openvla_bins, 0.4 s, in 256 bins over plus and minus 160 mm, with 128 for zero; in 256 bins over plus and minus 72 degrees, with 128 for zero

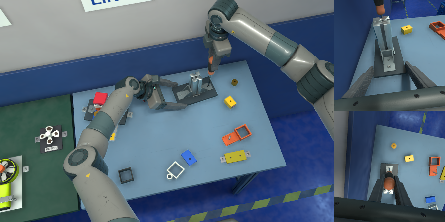R 168 -174 1125, 2 44 90, 24 87 -43, 27. L 49 -64 1254, 72 6 69, 33 85 -42, 94. Base. Camera 1123, -3 -43 -90

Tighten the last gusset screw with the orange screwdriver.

127 125 123 127 111 92 33 128 128 128 128 128 128 175 128 128 128
